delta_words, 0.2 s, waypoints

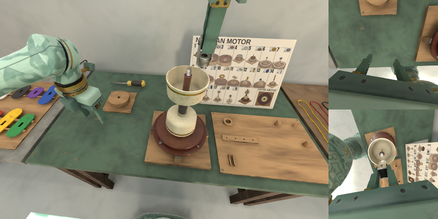R 84 116 265, 0 100 1, 10 -1 100, 21. L -232 355 268, 0 100 0, 93 -1 -36, 60. Base. Head 6 50. Camera 494, 0 77 64, 100 0 0

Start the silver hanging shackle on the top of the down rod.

R left 24 down 2 away 4 close 21 L right 0 B500500500 E500500
